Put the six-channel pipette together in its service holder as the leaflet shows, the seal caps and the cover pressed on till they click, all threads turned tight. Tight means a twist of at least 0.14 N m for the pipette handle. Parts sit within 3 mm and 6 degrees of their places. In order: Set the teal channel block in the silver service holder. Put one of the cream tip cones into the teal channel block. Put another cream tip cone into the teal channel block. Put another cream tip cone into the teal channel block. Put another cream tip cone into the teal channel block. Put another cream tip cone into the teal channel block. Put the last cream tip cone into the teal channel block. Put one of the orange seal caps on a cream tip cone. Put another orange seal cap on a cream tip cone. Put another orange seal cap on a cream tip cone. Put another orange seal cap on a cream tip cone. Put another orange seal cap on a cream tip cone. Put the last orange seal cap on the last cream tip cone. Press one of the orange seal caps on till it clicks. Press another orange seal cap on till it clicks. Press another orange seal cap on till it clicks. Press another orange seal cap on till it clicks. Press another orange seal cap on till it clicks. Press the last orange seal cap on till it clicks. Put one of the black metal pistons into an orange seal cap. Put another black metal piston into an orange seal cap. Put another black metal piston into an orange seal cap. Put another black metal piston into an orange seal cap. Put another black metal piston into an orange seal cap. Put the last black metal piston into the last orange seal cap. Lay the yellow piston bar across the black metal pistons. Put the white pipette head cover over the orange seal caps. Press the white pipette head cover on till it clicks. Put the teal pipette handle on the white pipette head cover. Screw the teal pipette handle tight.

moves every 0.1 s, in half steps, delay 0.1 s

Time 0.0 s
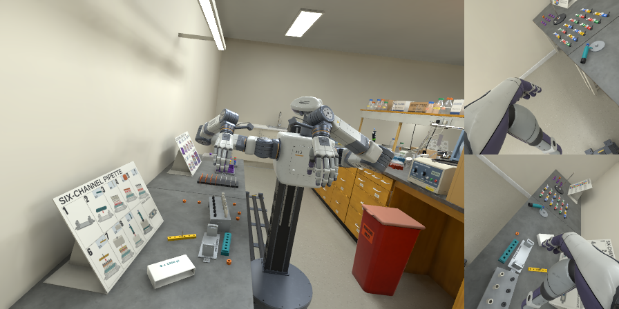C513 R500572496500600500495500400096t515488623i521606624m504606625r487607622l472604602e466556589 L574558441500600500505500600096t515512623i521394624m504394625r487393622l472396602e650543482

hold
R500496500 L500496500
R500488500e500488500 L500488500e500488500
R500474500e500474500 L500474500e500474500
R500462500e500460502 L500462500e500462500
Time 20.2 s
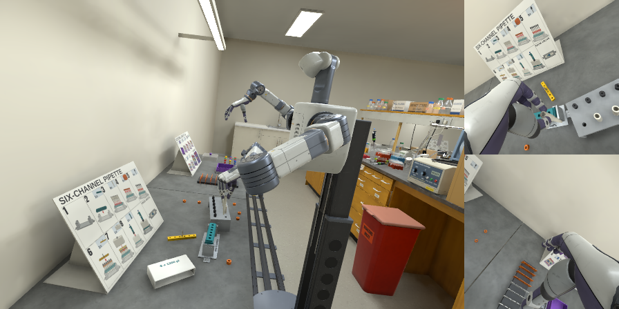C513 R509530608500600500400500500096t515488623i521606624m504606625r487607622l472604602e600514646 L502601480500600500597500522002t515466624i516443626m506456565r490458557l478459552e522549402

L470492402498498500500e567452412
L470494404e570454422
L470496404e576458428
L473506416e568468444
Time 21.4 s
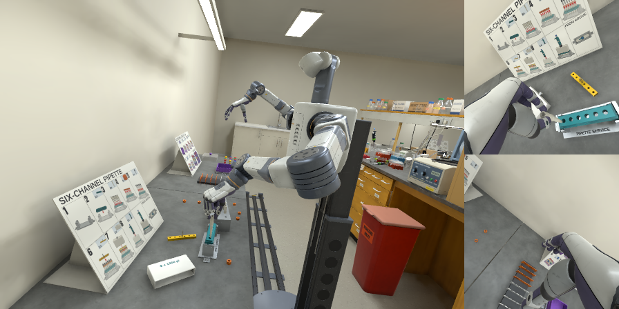C513 R509530608500600500400500500096t515488623i521606624m504606625r487607622l472604602e600514646 L492606446500600500597500523002t515466624i516443626m506456565r490458557l478459552e547537377

L498518506
L498538506500500502500
L498552502
L500560500
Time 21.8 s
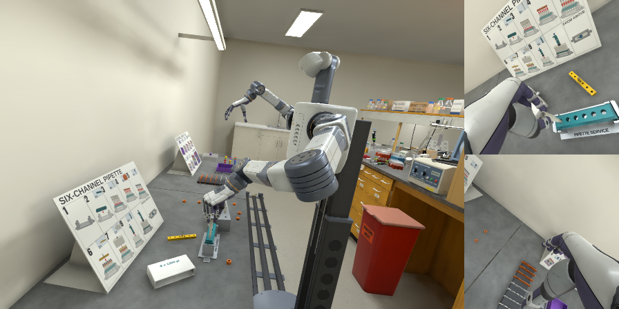C513 R509530608500600500400500500096t515488623i521606624m504606625r487607622l472604602e600514646 L492611447499600500597501523002t515466624i516443626m506456565r490458557l478459552e546539377

L502554500
L502534500e496510504
L500514500
hold
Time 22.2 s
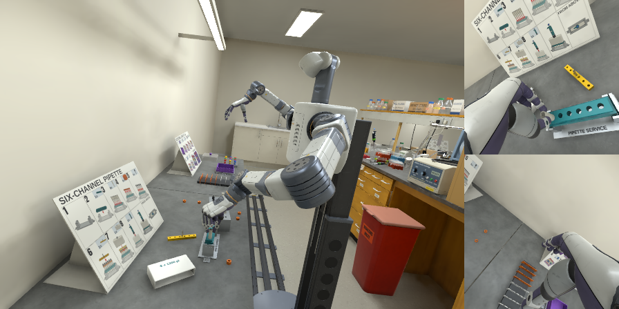C513 R509530608500600500400500500096t515488623i521606624m504606625r487607622l472604602e600514646 L492620447498600500597502523002t515466624i516443626m506456565r490458557l478459552e545544379

hold
hold
L500500500t500496499i500504499
L500494500t500501500i500501500
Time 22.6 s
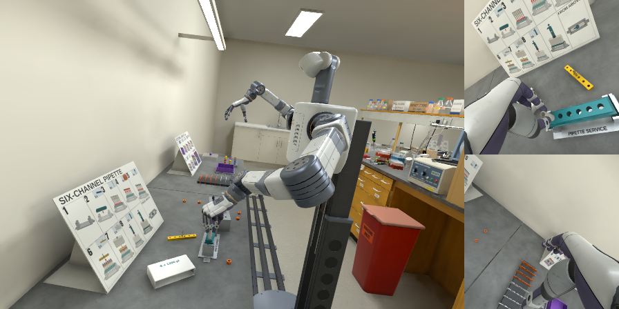C513 R509530608500600500400500500096t515488623i521606624m504606625r487607622l472604602e599514646 L492620447498600500597502523002t515466624i516443626m506456565r490458557l478459552e545544379

L500480500t500502500i500498500
L500466502t500504500i500496500
L506458520t500504500
L509462543t500502500i499495500m500500501r500500501l500500501
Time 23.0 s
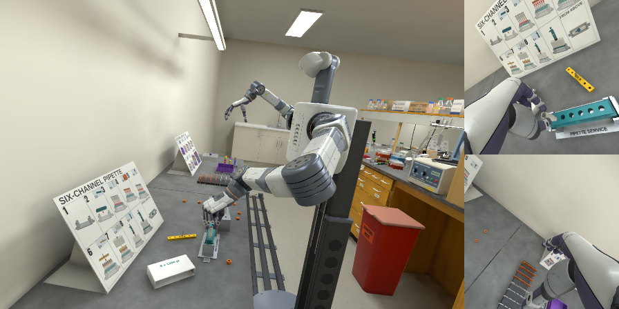C513 R509530608500600500400500500096t515488623i521606624m504606625r487607622l472604602e599514646 L492616447498600500597502523006t515469624i516440626m506456565r490458557l478459552e545542379

L518476575m500499503r500500502e449518538
L524490598m500500504r500503504l501503503e431534562
L527498612500502498500m500500504r500502506l501502505e424546582
L527498616m500499503e427550594
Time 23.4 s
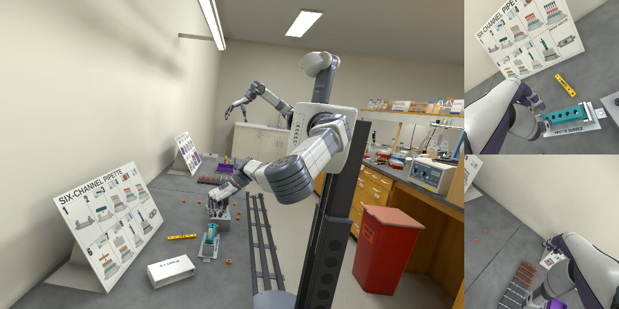C513 R509530608500600500400500500096t515488623i521606624m504606625r487607622l472604602e599514646 L496611463498600500597502523010t515471624i515436626m506456568r490460561l479461555e537546386

L527498612m500500502r500499503e436548601
L529500612m500500502r500500502l500500502e443548609
L529502612m500500502r500500502e453546612
L529502608m500500502e463542611
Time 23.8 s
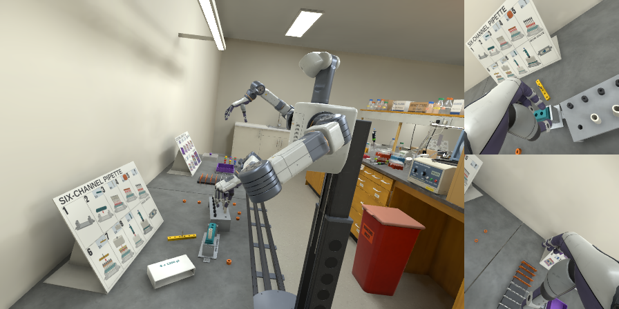C513 R509530608500600500400500500096t515488623i521606624m504606625r487607622l472604602e599514646 L501611486499600500597501522010t515471624i515436626m507456571r490460565l479461559e523556406

L523514588e477534592
L515528561m500501501e491528563
L509530531m500501501
L503524510502500498500m500501501
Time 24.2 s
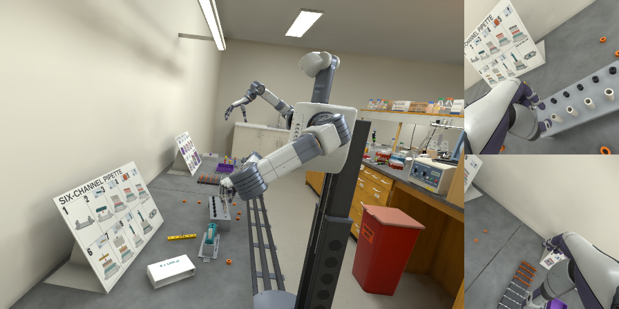C513 R509530608500600500400500500096t515488623i521606624m504606625r487607622l472604602e599514646 L505615502499600500597501522010t515471624i515436626m507456573r490460566l478461559e518563425

hold
L498504498
L500500500
hold
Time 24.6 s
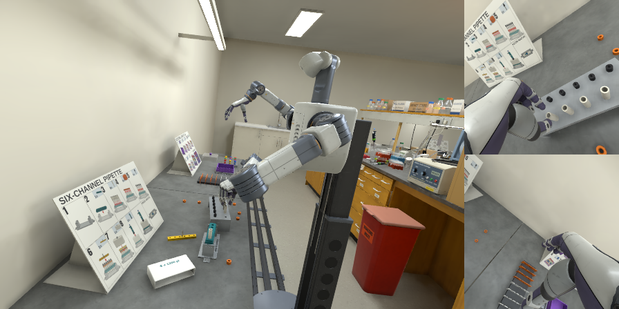C513 R509530608500600500400500500096t515488623i521606624m504606625r487607622l472604602e600514646 L505617503500600500597500522009t515471624i515436626m507457574r490460566l478461559e518565426

hold
L500518500
L500532500t500495500i501506500
L500528500
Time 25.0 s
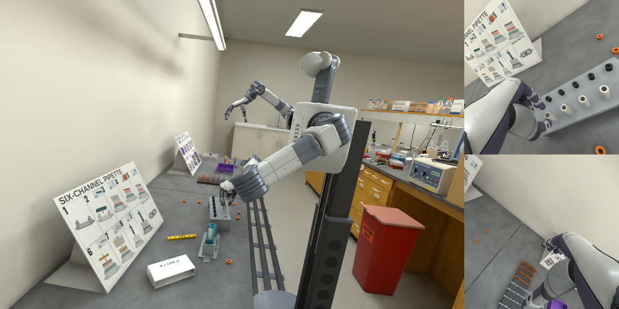C513 R509530608500600500400500500096t515488623i521606624m504606625r487607622l472604602e600514646 L505619503500600500597500522009t515470624i515436626m507457574r490460566l478461559e519565426

L500514500t500495500i501507500
Lt500496500i500507500
L500502500t500498499i500504498
Lt501493498i501508497m500500498r500500498l500499498
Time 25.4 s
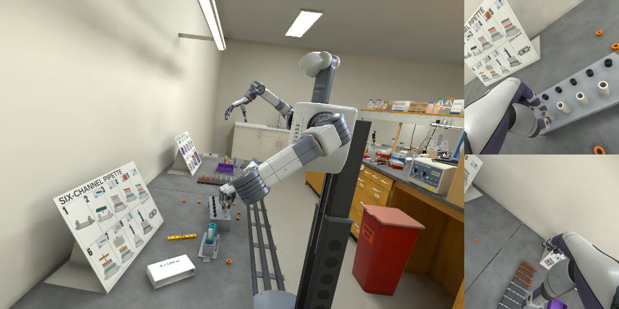C513 R509530608500600500400500500096t515488623i521606624m504606625r487607622l472604602e600514646 L505622503500600500597500522002t515466625i516442627m507457574r490460566l478461559e520567426

Lm500500497r500500497l501500497
Lt501491498i501508498m500500497r500500497l501499497
Lm500500497r500500497l501499498
Lm500500497r500500497l500500498
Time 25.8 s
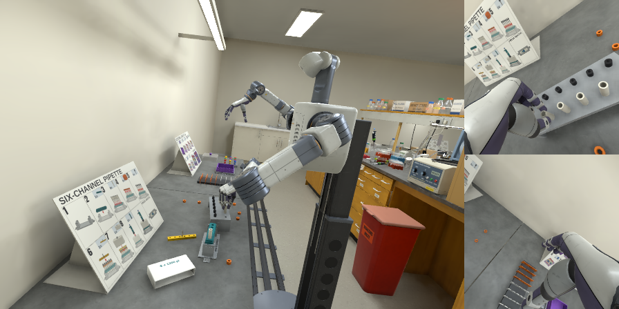C513 R509530608500600500400500500096t515488623i521606624m504606625r487607622l472604602e600514646 L505622503500600500597500522001t515466624i516443626m507457571r490460563l479460556e520567426

L500488500m500500497r500500497l500500498
L500468500e488486503
L500442500m500500497r500499498l500499498e482476503
L500424500e480472506
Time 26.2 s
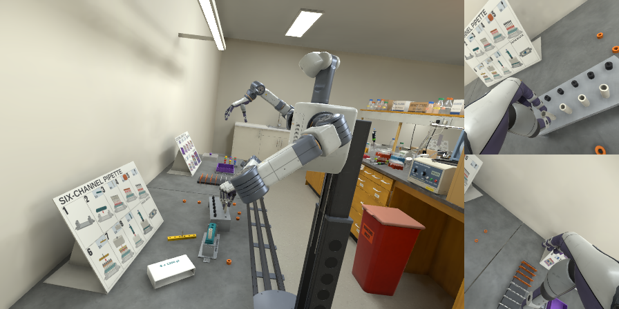C513 R509530608500600500400500500096t515488623i521606624m504606625r487607622l472604602e600514646 L505618503500600501597500522001t514466624i516443626m507457568r490460560l479460554e519565426

L497422490e486470495
L494434472498500500500m500499498r499499499l500499499e490470477
L486454445e502466446
L479472417e519464414
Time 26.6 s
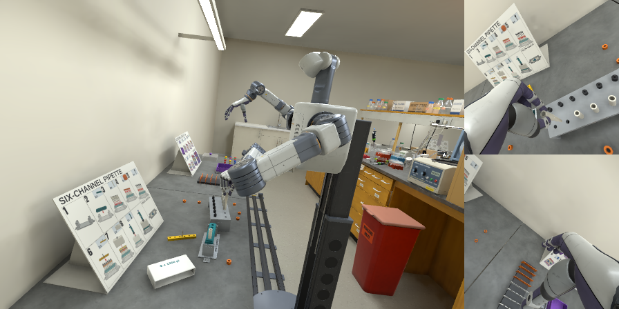C513 R509530608500600500400500500096t515488623i521606624m504606625r487607622l472604602e599514646 L504603500500600500597500522001t514466624i516443626m507456565r490459558l478459552e516560424

L474484400e535460391
L473490394e547458386
L471492392e557456389
L471492394e566454394
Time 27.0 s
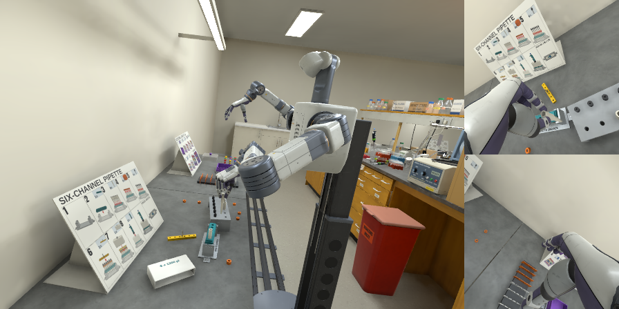C513 R509530608500600500400500500096t515488623i521606624m504606625r487607622l472604602e600514646 L499600477500600500597500522001t514466624i516443626m507455564r490458558l478459552e525549399

L474492396e571452404
L474494396e577454414
L477506408e573464430
L482524431e555480456
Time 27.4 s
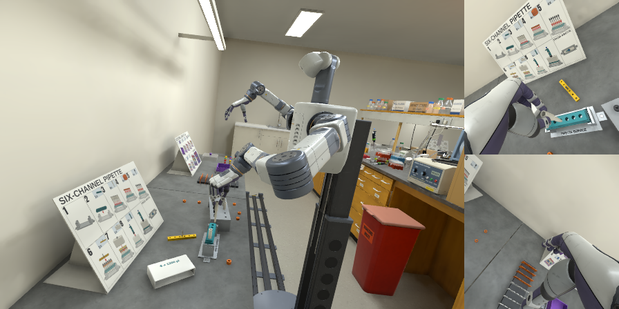C513 R509530608500600500400500500096t515488623i521606624m504606625r487607622l472604602e600514646 L494599458500600500597500522001t514466624i516443626m507455564r490458558l478459552e536542385

L489536459
L495538482
L498528496
hold
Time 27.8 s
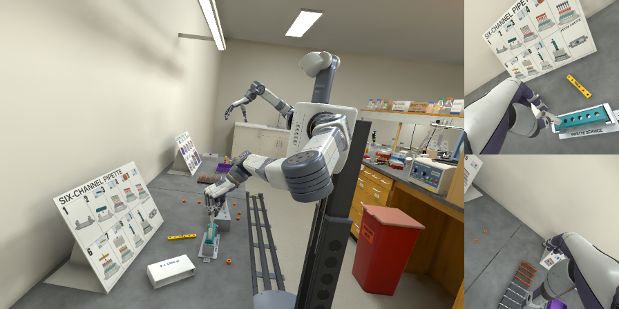C513 R509530608500600500400500500096t515488623i521606624m504606625r487607622l472604602e600514646 L492606451500600500597500522001t514466624i516443626m507455564r490458558l478459552e544541379

hold
hold
L500508504502500502500
L498520506504500502500
L498540504
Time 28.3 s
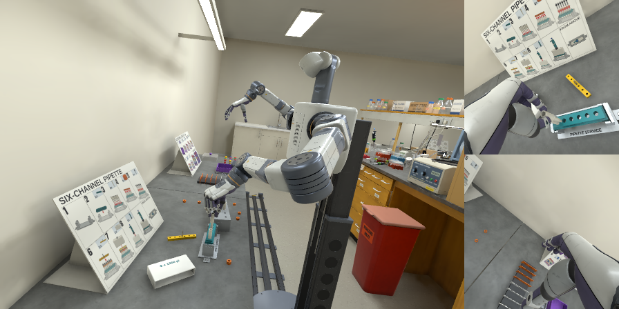C513 R509530608500600500400500500096t515488623i521606624m504606625r487607622l472604602e600514646 L492607451499600500597501522001t514466624i516443626m507455564r490458558l478459552e544541379

L500552502
L500558500
L500554500
L500536500
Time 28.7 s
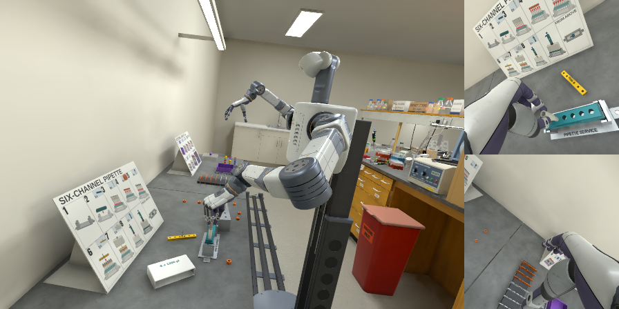C513 R509530608500600500400500500096t515488623i521606624m504606625r487607622l472604602e600514646 L492616452499600502597500522001t514466624i516443626m507455564r490458558l478459552e545546380

hold
Lt502492498r500499499
hold
hold
L500500500t501496499i500504499e496496500
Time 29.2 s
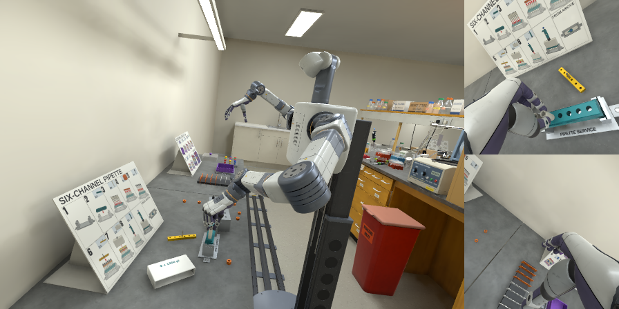C513 R509530608500600500400500500096t515488623i521606624m504606625r487607622l472604602e600514646 L492621452499600502597500522001t514466624i516443626m507455564r490458557l478459552e545548381

L500496500t499500500i500500501e496492498
L500480500t500502500i500498500r500501500
L502466502t500504500i500497499
L503458516t500507500i499493498m500501503r500500502l500500502
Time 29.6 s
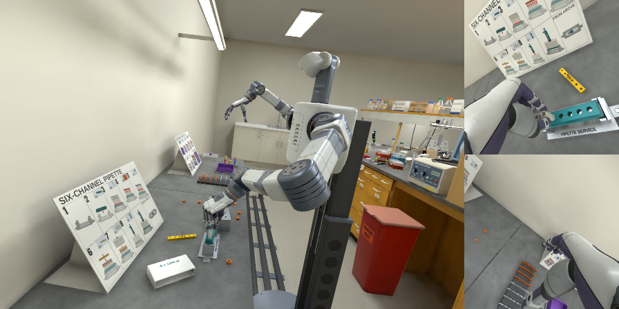C513 R509530608500600500400500500096t515488623i521606624m504606625r487607622l472604602e600514646 L492617452499600501597500522005t514468625i516441627m507455564r490458557l478459552e544546381

L507462538t501505500i499493498m500500503r500501504l501502503
L513476567t501501500i499496499m500503505l500501503
L517490589t501498500m499500506r500500502l501502503e439534563
L520496603i500501500r500500502l501502503e430540580
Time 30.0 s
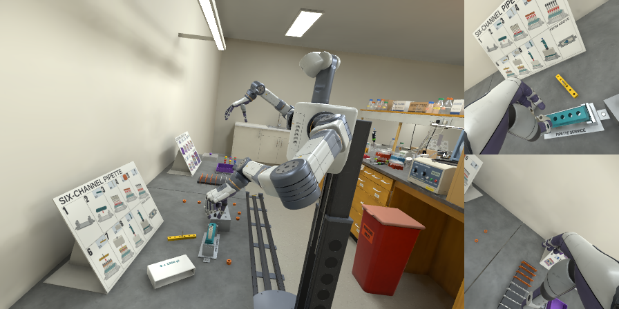C513 R509530608500600500400500500096t515488623i521606624m504606625r487607622l472604602e600514646 L494612461499600502597500522010t515472625i515435625m507458569r490459561l478460555e540547384

L520498605m500499504r500500502l501501503e435544589
L522500605r500500502e442546597
L522500605498498500500m500500502r500500502e446544603
L522500605r500500502l500500501e452540608
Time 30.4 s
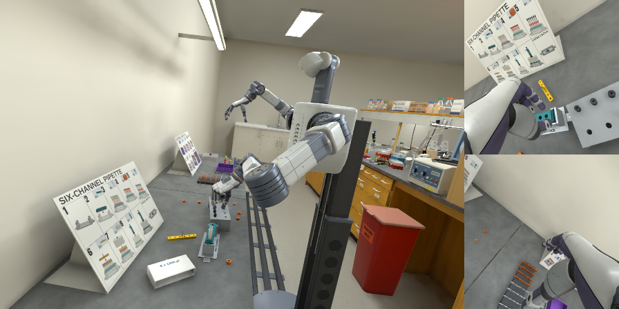C513 R509530608500600500400500500096t515488623i521606624m504606625r487607622l472604602e599514646 L498612482499600501597501523009t515470625i515436625m507457574r490459564l479461558e527556401

L522498605l500500501e462536607
L522500605r500501501e470532607
L520504599e480528604
L516516577
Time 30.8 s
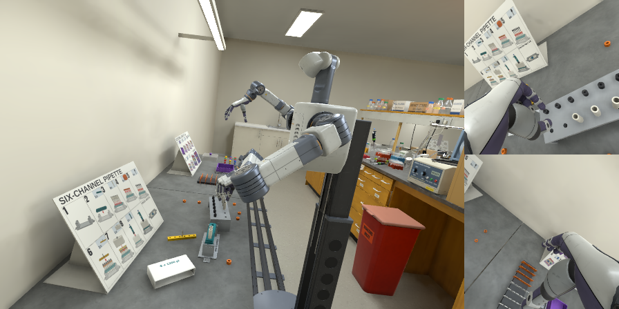C513 R509530608500600500400500500096t515488623i521606624m504606625r487607622l472604602e599514646 L502611503499600500597501523009t515470625i515436625m506457574r490460566l479461559e519564423

L512526551
L506528526
L501522508
L500514500
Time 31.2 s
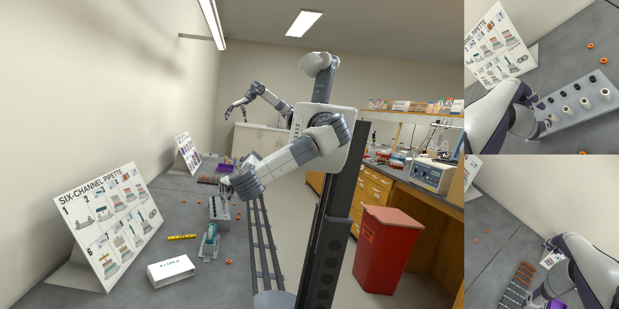C513 R509530608500600500400500500096t515488623i521606624m504606625r487607622l472604602e600514646 L504616513499600500597501523009t515470625i515436625m506457574r490460566l479461559e518568436

hold
hold
hold
L498516500500502498500
L498528500t500494500i500505500
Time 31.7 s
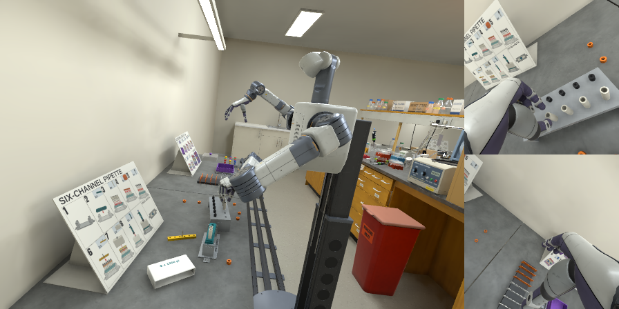C513 R509530608500600500400500500096t515488623i521606624m504606625r487607622l472604602e600514646 L504617513499600501597501523009t515470625i515436625m506457574r490460566l479461559e518569435

L500528500
L500514500t500494500i501505500
Lt500494500i501505500
Lt500497499i500503499
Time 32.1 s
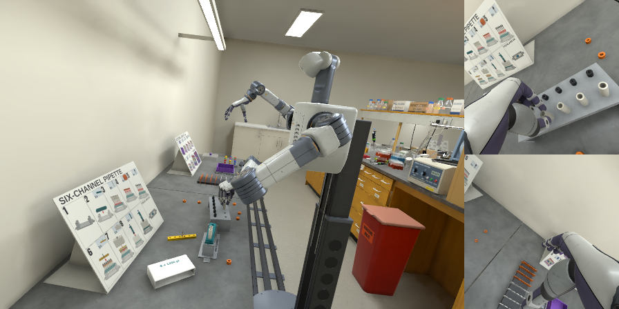C513 R509530608500600500400500500096t515488623i521606624m504606625r487607622l472604602e600514646 L504622513500600500597500522002t515465625i516440626m506457574r490460566l479461559e520570435

Lt501493497i501507497m500500497r500499498l500499498
Lr500500497l501500497
Lt501491497i501508498m500500497r500500497l501499497
Lm500500497r500500497l501499498
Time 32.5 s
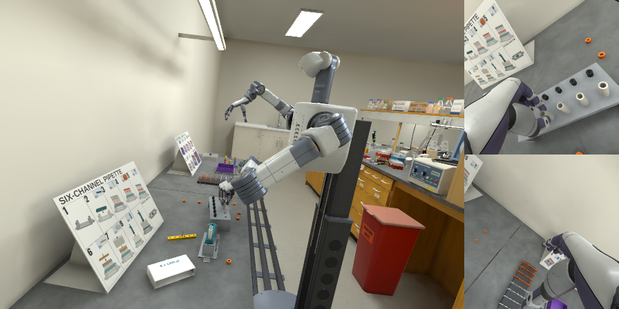C513 R509530608500600500400500500096t515488623i521606624m504606625r487607622l472604602e600514646 L504622512500600500597500522001t515465624i516442625m506456572r490460563l479461557e520570435

Lt501494499i501505499m500500497r500500497l500500498
L500490500t501495499m500500497r500499498l500499498
L500472500e488486503
L500450500e482478503
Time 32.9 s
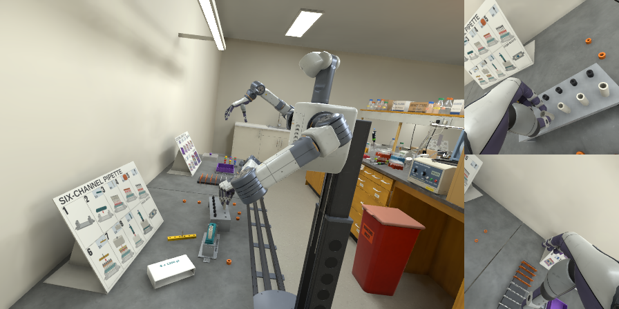C513 R509530608500600500400500500096t515488623i521606624m504606625r487607622l472604602e600514646 L504621512500600500597500523001t515465625i516441626m506456568r490459560l479460554e520570435

L500432500l500500501e480474506
L499430488
L493440468
L487458439
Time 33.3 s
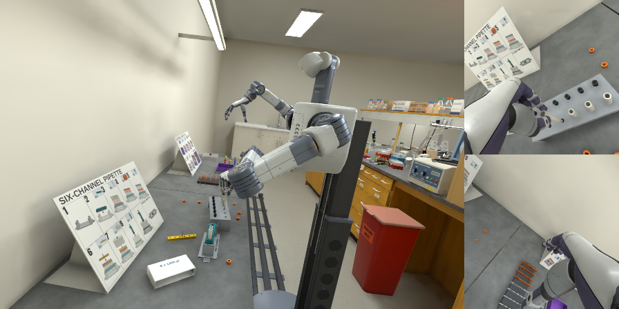C513 R509530608500600500400500500096t515488623i521606624m504606625r487607622l472604602e599514646 L504607510500600501597500522001t515465625i516441626m506456568r490459560l478459555e516564433

L479474409e511468407
L475482390e523462386
L475486384e534458379
L477486385e545456382
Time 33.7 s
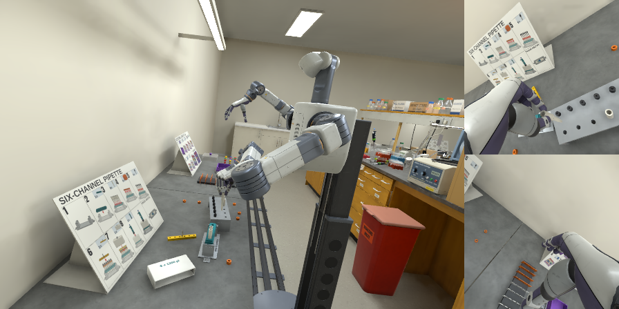C513 R509530608500600500400500500096t515488623i521606624m504606625r487607622l472604602e600514646 L499602490500600500597500522001t515465625i516441626m506456568r490459560l478459555e520557412

L475486386e555452385
L475486388e563448391
L475488388498500498500
L478500401
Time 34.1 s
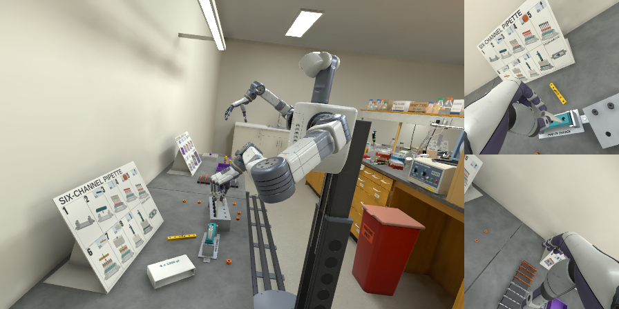C513 R509530608500600500400500500096t515488623i521606624m504606625r487607622l472604602e600514646 L495600469500600500597500522001t515465625i516441626m506456568r490459560l478459555e529550394

L484520425500500500500
L490534455
L496538480
L498526496
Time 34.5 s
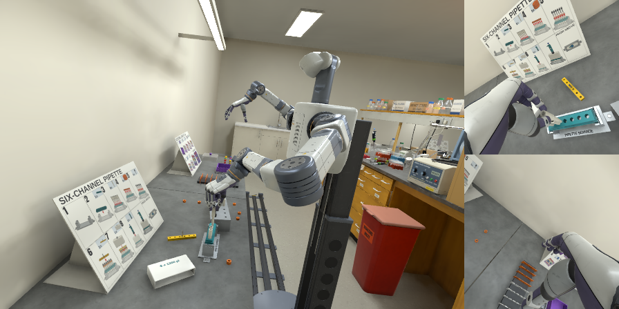C513 R509530608500600500400500500096t515488623i521606624m504606625r487607622l472604602e600514646 L492604456501600500597499522001t515465625i516441626m506456568r490459560l478459555e541545382

L500514502
hold
hold
hold
L500504504500500502500t502494499
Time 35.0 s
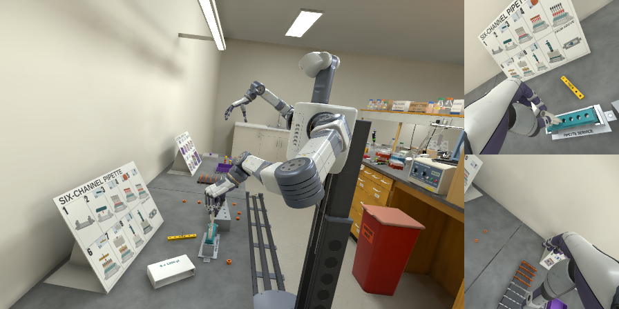C513 R509530608500600500400500500096t515488623i521606624m504606625r487607622l472604602e599514646 L492606456500600500597500522001t515465625i516441626m506456568r490459560l478459555e542546382

L500506506500500506500
L500510504
L502516502
L500534500
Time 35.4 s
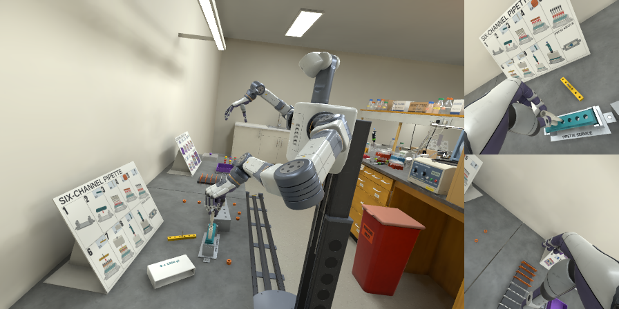C513 R509530608500600500400500500096t515488623i521606624m504606625r487607622l472604602e599514646 L492607456498600500597502522001t516465625i516441626m506456568r490459560l478459555e542547382

L500552500e500516506
L500560500
L500554500
L500534500
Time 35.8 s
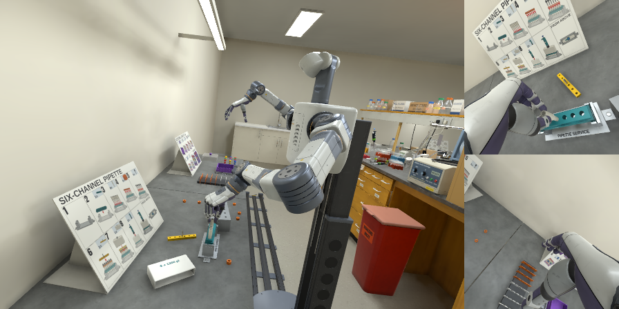C513 R509530608500600500400500500096t515488623i521606624m504606625r487607622l472604602e599514646 L492616456498600500597502522001t516465625i516441626m506456568r490459560l478459555e542550384

hold
hold
hold
hold
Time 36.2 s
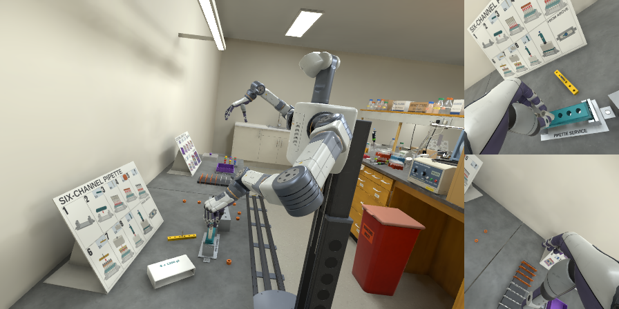C513 R509530608500600500400500500096t515488623i521606624m504606625r487607622l472604602e599514646 L492620456498600500597502522001t516465625i516442626m506456568r490459560l478459555e542552384

Lt501497499i500502499
L500496500t500499500i500499500
L500482500t500502500i500498500
L500466502t500504500i500496500
L501458518t500507500i499495500m500500502r500500501l500500501
L507462540t500505500i499497500r500501503l500500502
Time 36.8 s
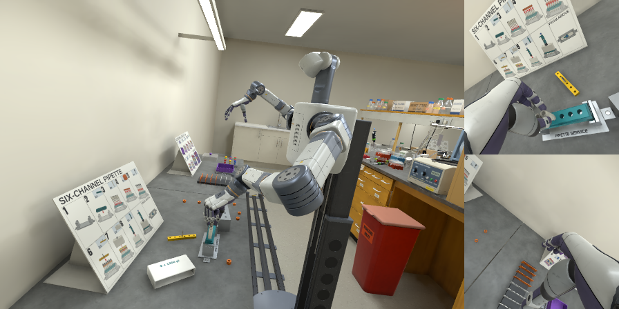C513 R509530608500600500400500500096t515488623i521606624m504606625r487607622l472604602e599514646 L492617457498600500597502522004t516467625i516439626m506456568r490459560l478459555e542551384

L512474573t499502500m500499503r500502503e450520550
L516488597500500498500m500500502r500501503l500500502e436534575
L517498609m500500502r500500502e433544594
L519500611t500499499m500500502r500500502e442546601
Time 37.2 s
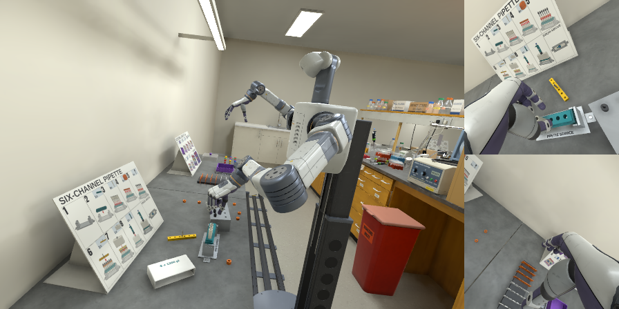C513 R509530608500600500400500500096t515488623i521606624m504606625r487607622l472604602e599514646 L495612472498600500597502522010t515471625i515436626m507456571r490460564l478460557e530557398

L519500609m500500502r500500502l501501502e448542606
L521498609500500498500m500500502e455536610
L519500609e463534613
L519498611e471530617
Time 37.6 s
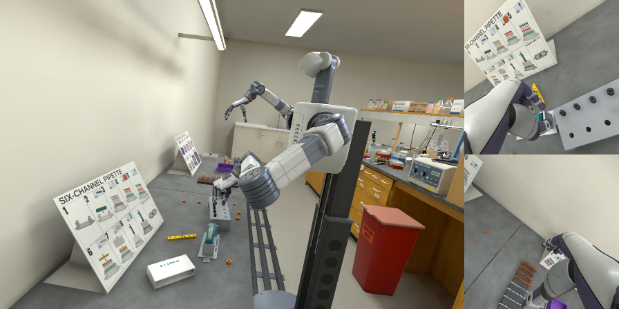C513 R509530608500600500400500500096t515488623i521606624m504606625r487607622l472604602e599514646 L498612492499600500597501522009t515470624i515436626m507456573r490460566l479460559e523563414

L519500611e479526616
L519502607e487520611
L515516583
L511528557500500498500
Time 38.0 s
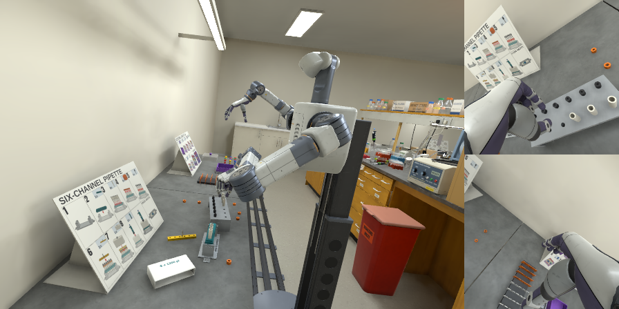C513 R509530608500600500400500500096t515488623i521606624m504606625r487607622l472604602e599514646 L502612516499600500597501522009t515470624i515436626m507456574r490460566l479461559e518569441

L506530528
L501522510
L500512500
hold
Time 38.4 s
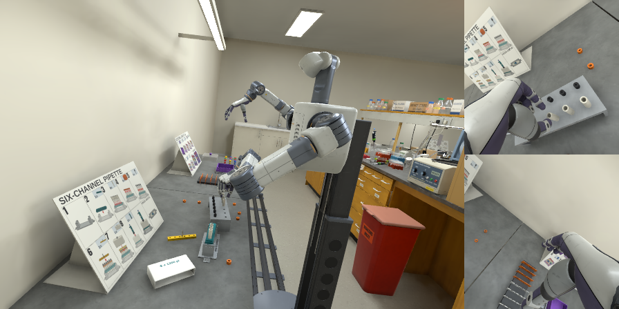C513 R509530608500600500400500500096t515488623i521606624m504606625r487607622l472604602e599514646 L503617522500600500597500523009t515470624i515436626m507456574r490460566l479461559e519571445

hold
L500500500
hold
L498510500
L498524500500500502500
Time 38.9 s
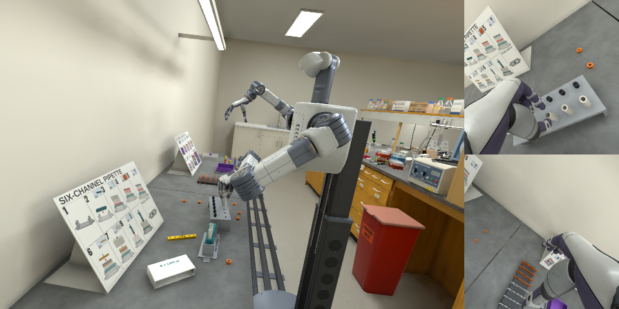C513 R509530608500600500400500500096t515488623i521606624m504606625r487607622l472604602e600514646 L503617522500600500597500522009t515470624i515436626m507456574r490460566l479461559e519571445

L500530500t500496500i500506500
L500520500
L500510500t500496500i501506500
Lt500496500i501506500
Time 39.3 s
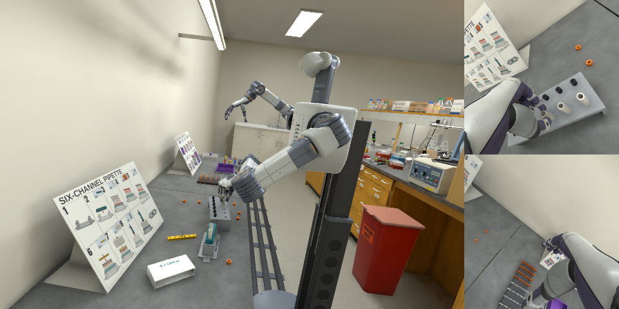C513 R509530608500600500400500500096t515488623i521606624m504606625r487607622l472604602e600514646 L503622522499600500597501523004t515467624i516441626m507456574r490460566l479461559e520573444

Lt500499500i500503499
Lt501495498i501507497m500500499r500499498l500500499
Lt501493498i501507497m500500497r500500497l500500497
Lt501491498i501507498r500500497
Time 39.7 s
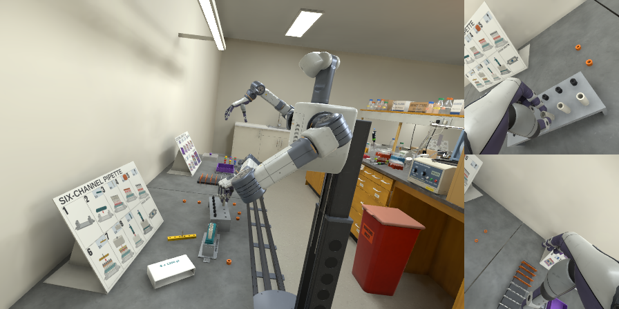C513 R509530608500600500400500500096t515488623i521606624m504606625r487607622l472604602e600514646 L503622522499600500597501523002t515467624i516443625m507456573r490460565l479460559e521573444

Lm500500497r500500497l501500498
L500496500m500500497r500500497l501499498
L500478500t501493498i501508498m500500497r500500497l500500498
L500454500e484482503
